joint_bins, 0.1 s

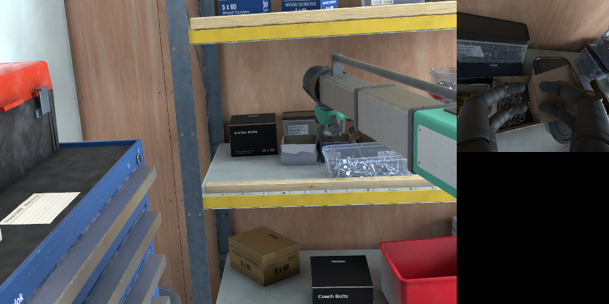R joints 78 212 207 -36 -53 121, 158 -1050 81, -33 -69 -64, -94 21 26, 19, tips 18 -18 130, 18 17 130, -18 17 131, -18 -17 131. Torso joints 532. Camera 375 547 478, 6 -96 -27, -100 -4 -7

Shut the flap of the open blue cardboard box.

128 128 128 127 129 129 39 128 128 128 128 129 128 128 129 128 128 126 128 128
